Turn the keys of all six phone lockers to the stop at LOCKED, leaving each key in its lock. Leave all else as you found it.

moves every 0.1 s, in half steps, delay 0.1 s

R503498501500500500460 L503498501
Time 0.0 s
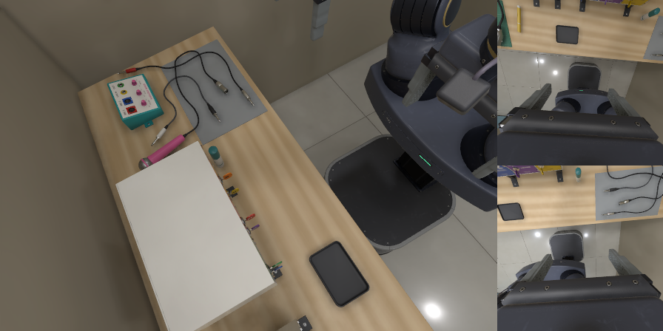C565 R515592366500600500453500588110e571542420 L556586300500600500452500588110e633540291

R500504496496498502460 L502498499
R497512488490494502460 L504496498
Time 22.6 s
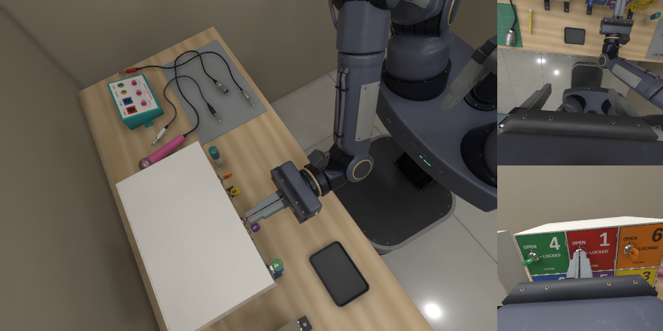C565 R487635286412500452452500588001e539569357 L561576291500600500452500588110e636540290

hold
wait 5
R501500502472502486500
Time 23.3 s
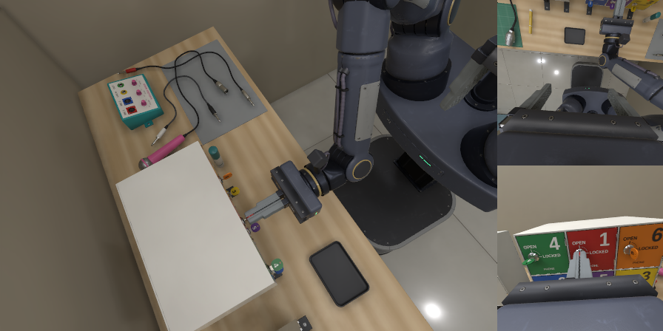C565 R487635286412500452452500588001e539569357 L561576291500600500452500588110e636540290

R501500502441502471500
R501500502420500457500
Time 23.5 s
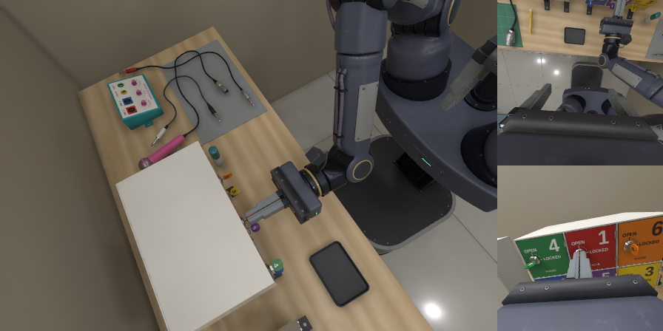C565 R487635286412500453453515587001e538570357 L561576291500600500452500588110e636540290

R501498502410498450500e450530535
R499500503402500447500
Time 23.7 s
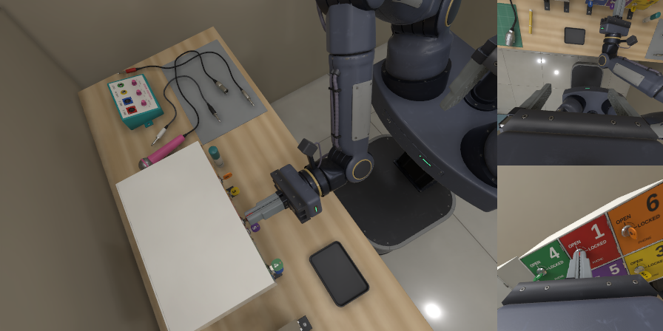C565 R488635286412500453458547578001e534572360 L561576291500600500452500588110e636540290

R499500503400500448500
R499500503409500453500
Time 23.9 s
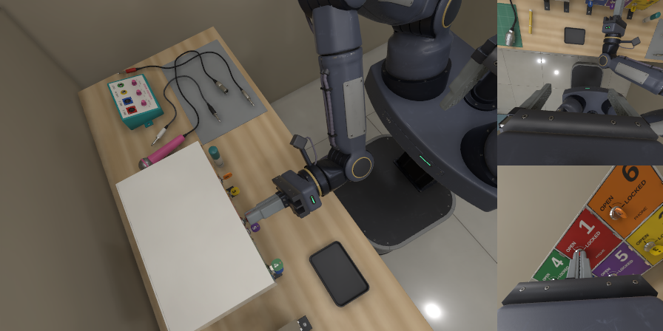C565 R488635286412500453471579554001e529575364 L561576291500600500452500588110e636540290

R499500503420500457500
R499500503436500465500
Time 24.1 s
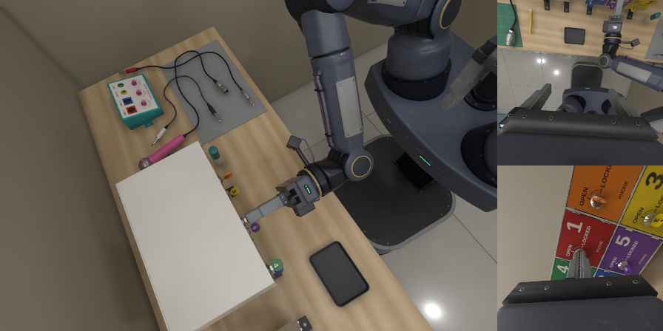C565 R488635286412500452486596526001e524579367 L561576291500600500452500588110e636540290

R502500504451500473500
R502500504466500482500
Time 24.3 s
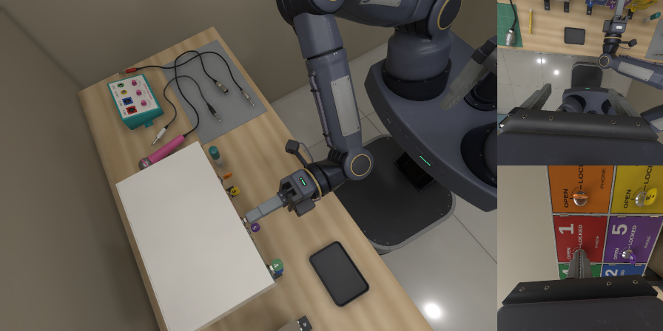C565 R488635286412500452498600505001e521583369 L561576291500600500452500588110e636540290

R502500504477500488500
R502500504489502494500
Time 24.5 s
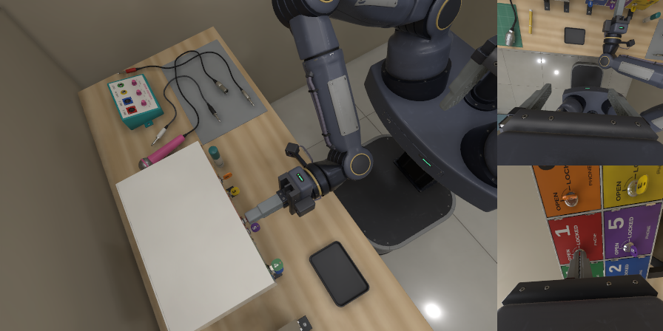C565 R488635286412500452503600493001e519585371 L561576291500600500452500588110e636540290

R502500504497502497500
hold
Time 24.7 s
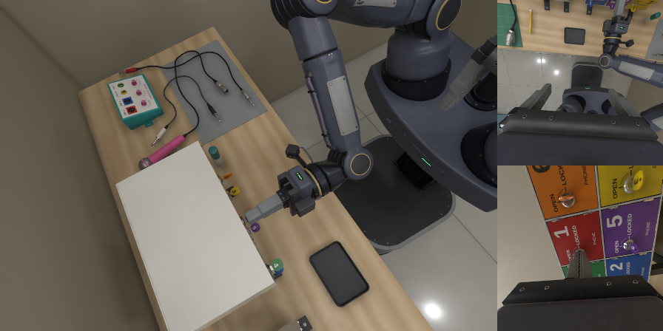C565 R488635286412500452505599490001e519586371 L561576291500600500452500588110e636540290

hold
R502500504500500500525
hold
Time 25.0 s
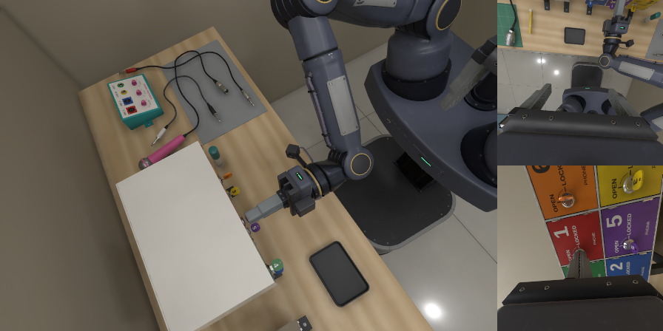C565 R488635286412500452505599490001e519585371 L561576291500600500452500588110e636540290

hold
hold
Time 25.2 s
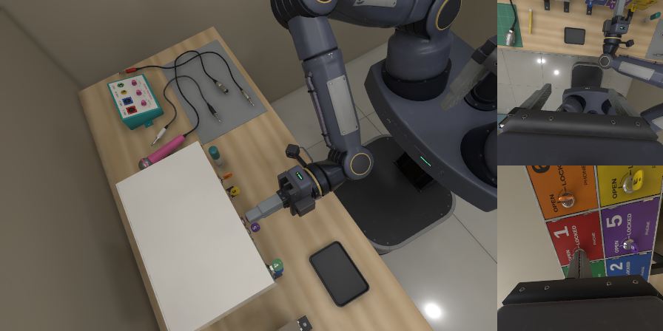C565 R488635286412500452505599490001e519585371 L561576291500600500452500588110e636540290

R501498502
hold
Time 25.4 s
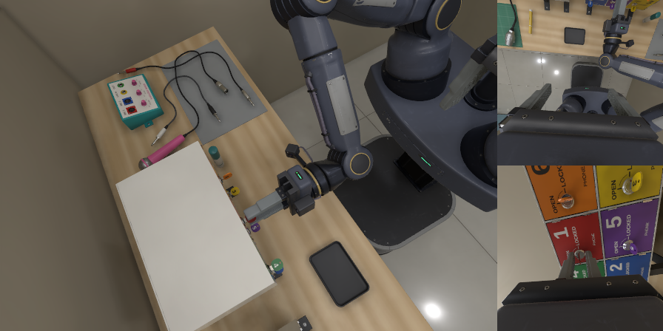C565 R487635286412500452506599490026e519586371 L561576291500600500453500588110e636540290

R509498505503500501500
R524498514509500505500
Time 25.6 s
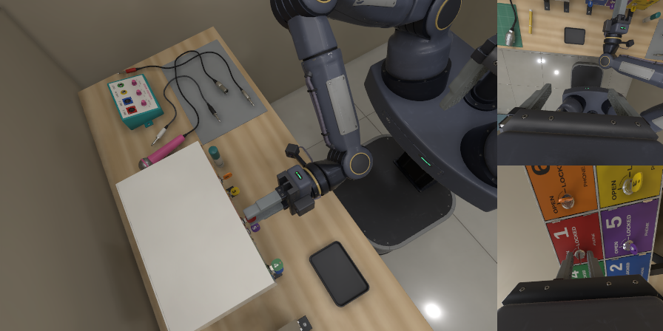C565 R487635286412500452506599490025e519585371 L561576291500600500452500588110e636540290

R532498528523500512500
R526498539544500525500
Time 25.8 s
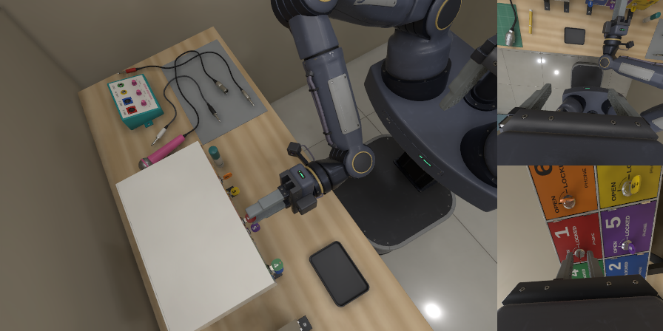C565 R489635288412500452504600493025e519585371 L561576291500600500452500588110e636540290

R508498549566500536500
R491498559584500546500
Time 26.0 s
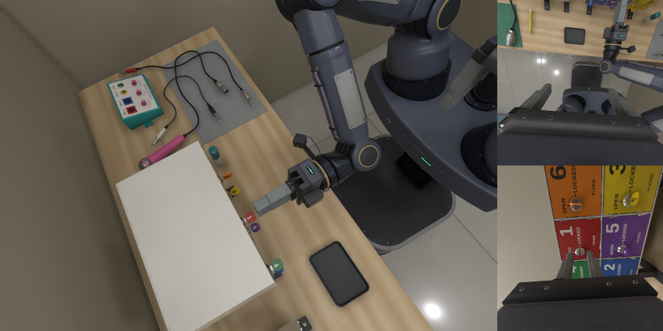C565 R492635291412500452496600507025e521581371 L561576291500600500452500588110e636540290

R477498567594502550500e531448515
R470498566597502551500
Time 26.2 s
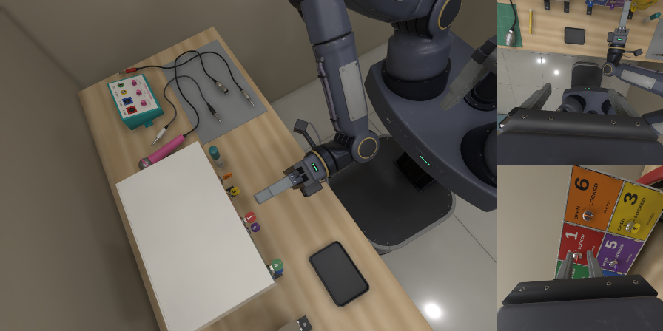C565 R491635297412500452480591536025e525575372 L561576291500600500452500588110e636540290

R466500557594502550500
R462498543588500546500
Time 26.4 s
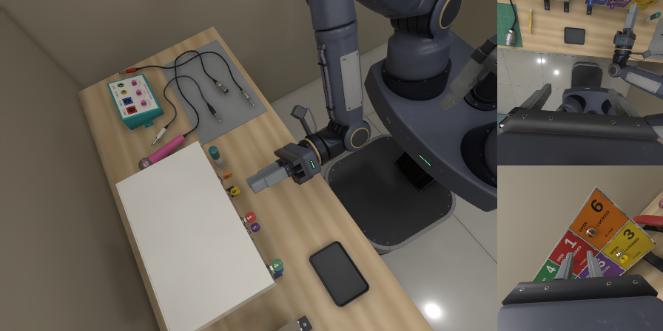C565 R488635304412500452465568565025e528570374 L561576291500600500452500588110e636540290

R462498523577500541500
R461498506559502531500
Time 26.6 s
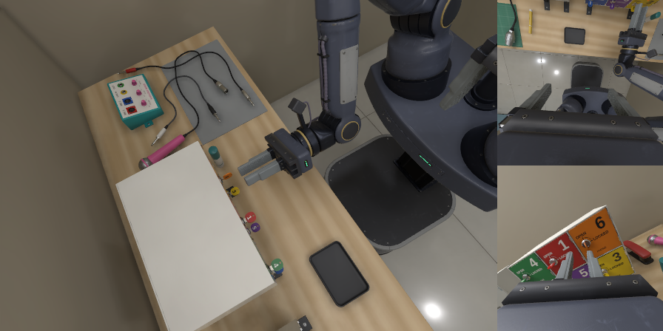C565 R484635309412500452455536582025e531566374 L561576291500600500452500588110e636540290

R464498494537502521500
R474498492520500511500
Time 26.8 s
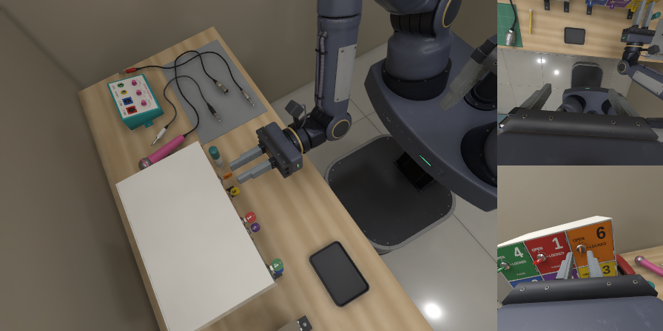C565 R480635310412500452453510587025e533565372 L561576291500600500452500588110e636540290

R486498493509500505474
hold
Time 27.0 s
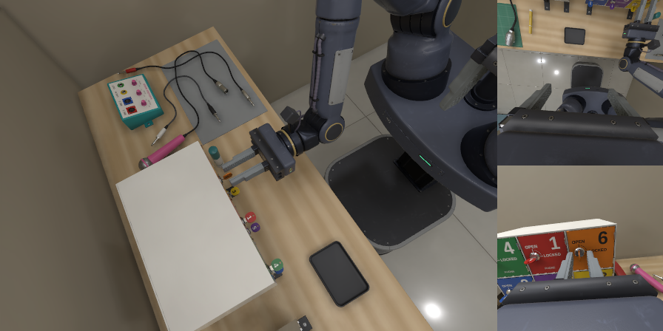C565 R477635309412500452452501588025e533565371 L561576291500600500452500588110e636540290

hold
hold
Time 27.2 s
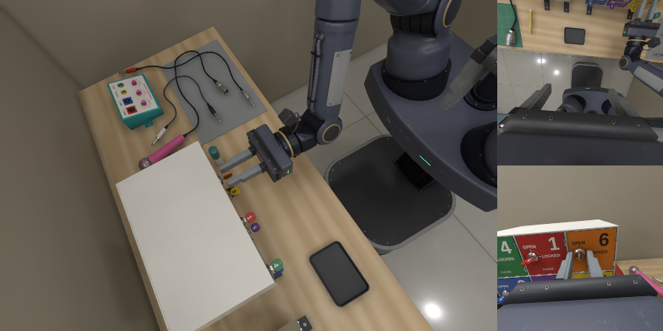C565 R476635308412500453453499588025e534565371 L561576291500600500452500588110e636540290

hold
hold
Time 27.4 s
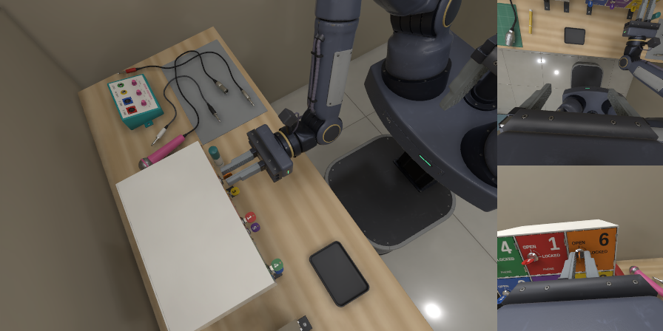C565 R476635308412500453453500588008e534565371 L561576291500600500453500588110e636540290

hold
hold
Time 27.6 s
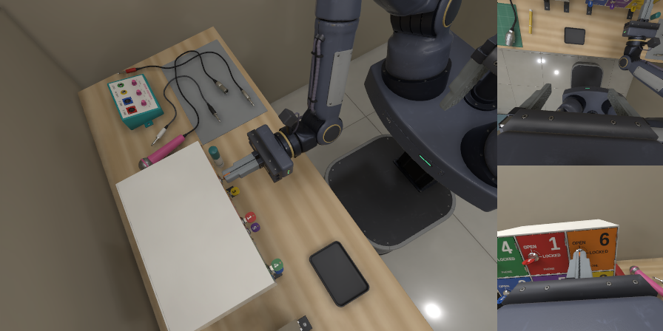C565 R476635308412500453453500588001e534565371 L561576291500600500452500588110e636540290

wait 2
R501500502471500484500
R500500500442500469500
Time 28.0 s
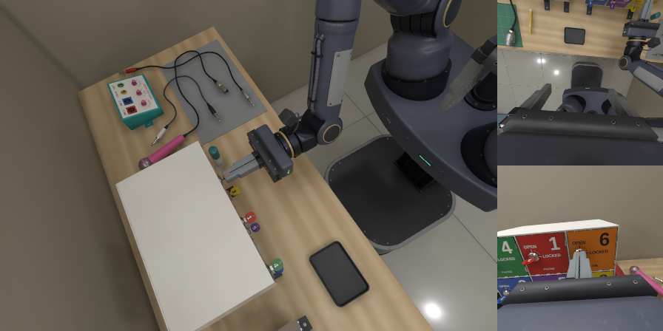C565 R476635308412500453453500588001e534565371 L561576291500600500452500588110e636540290

R498500501421500458500
R498500501408500451500
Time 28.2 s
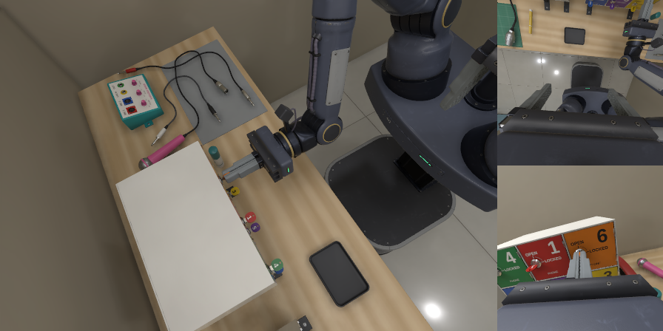C565 R476635308412500453454523586001e531567373 L561576291500600500453500588110e636540290

R499500503402500447500
R499500503403500449500
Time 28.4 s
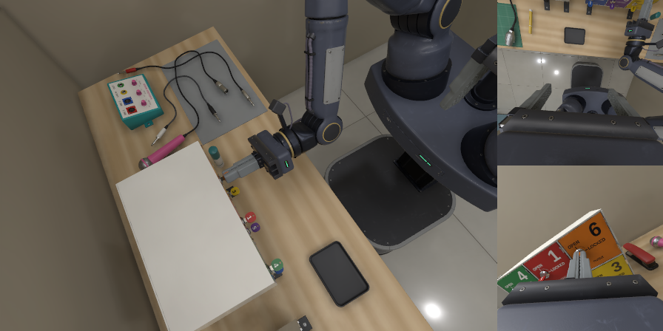C565 R476635308412500453461556573001e527569378 L561576291500600500453500588110e636540290

R499500503411500452500
R499500503416500454500
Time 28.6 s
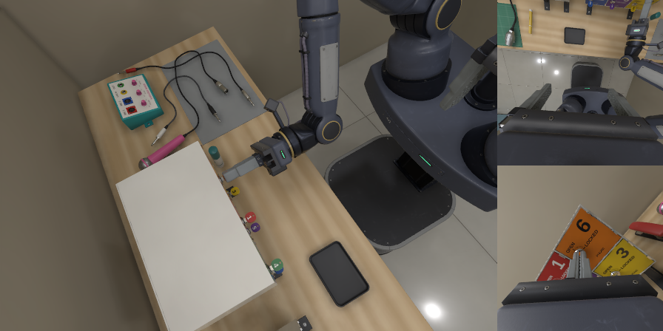C565 R476635308412500453474584548001e523572382 L561576291500600500452500588110e636540290

R501500502434500464500
R501500502449500474500
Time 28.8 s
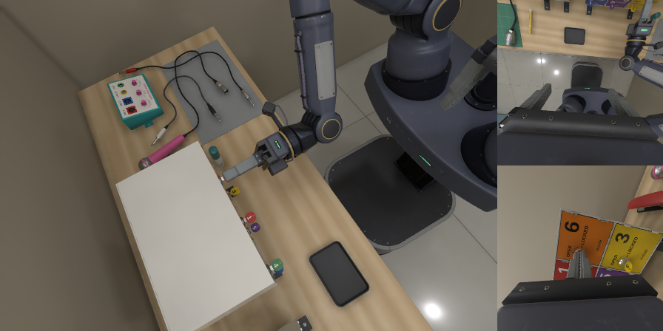C565 R476635308412500452490598519001e520576386 L561576291500600500452500588110e636540290

R501500502466500482500
R501500502477500488500
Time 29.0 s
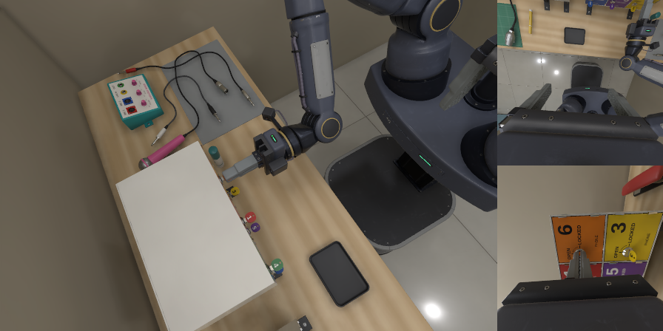C565 R476635308412500452500600501001e518578389 L561576291500600500452500588110e636540290

R501500502489500494500
hold
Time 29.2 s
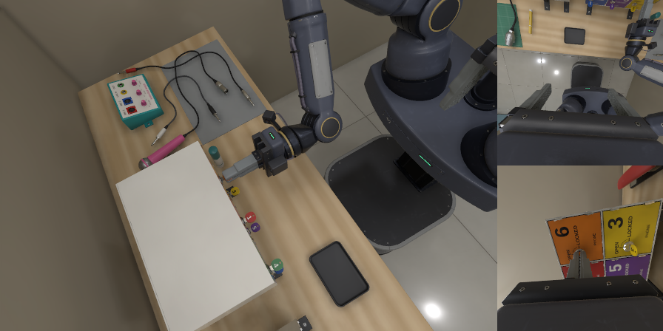C565 R476635308412500452504600492001e517579390 L561576291500600500452500588110e636540290

hold
R501500502499500498525
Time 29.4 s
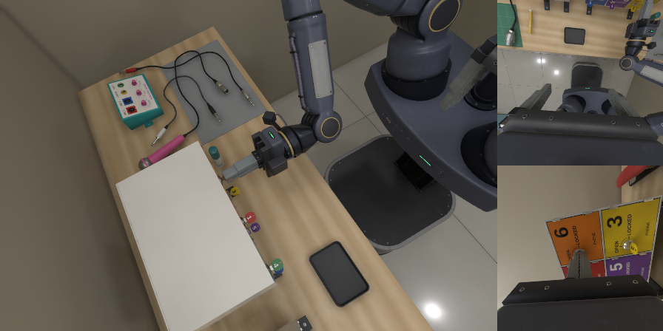C565 R476635308412500452505599490001e517580390 L561576291500600500452500588110e636540290

hold
hold
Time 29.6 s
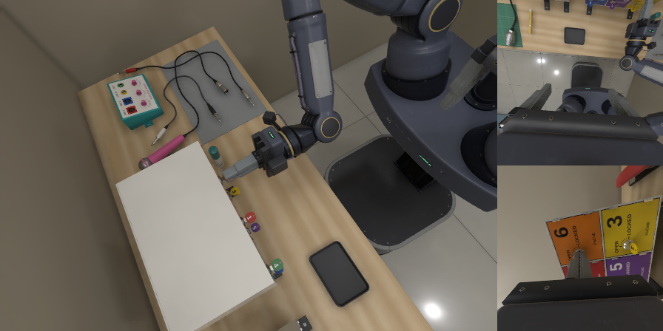C565 R476635308412500452505599490001e517580390 L561576291500600500452500588110e636540290

hold
hold
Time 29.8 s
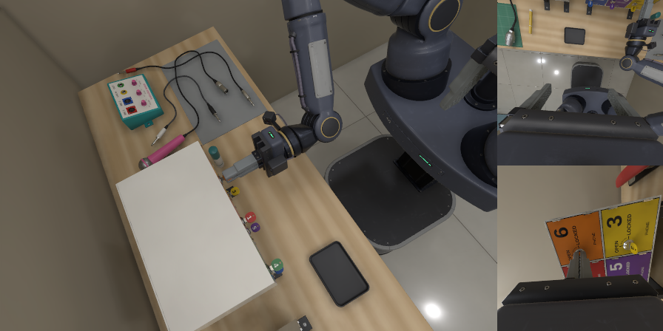C565 R476635308412500452506599490007e517580390 L561576291500600500452500588110e636540290

hold
R505496502
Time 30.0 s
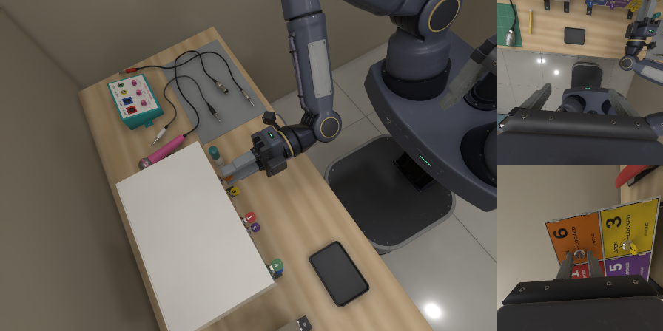C565 R476635308412500452506599490025e517580390 L561576291500600500452500588110e636540290

R517498510
R534496518500500500529
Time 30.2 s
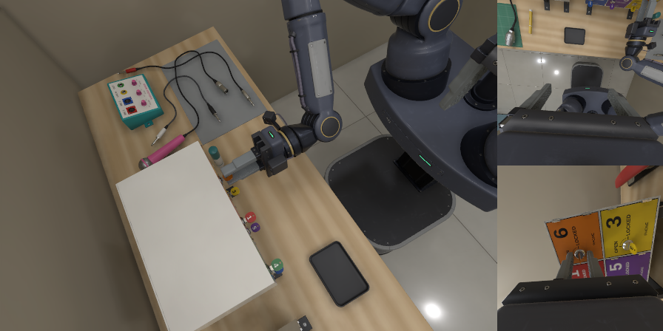C565 R476635308412500452506599490025e517580390 L561576291500600500452500588110e636540290

R553490527
R567482534
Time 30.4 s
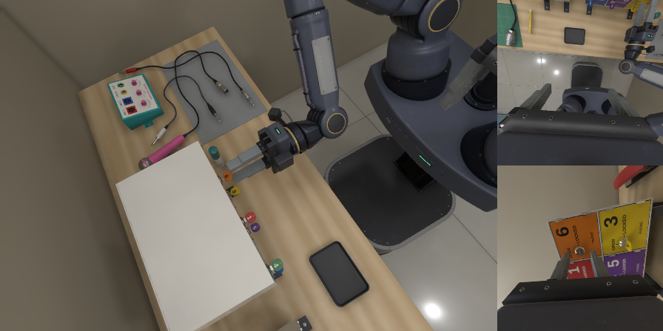C565 R480635311412501452506599490047e517579391 L561576291500600500452500588110e636540290

R572470538
R568462536e519472518
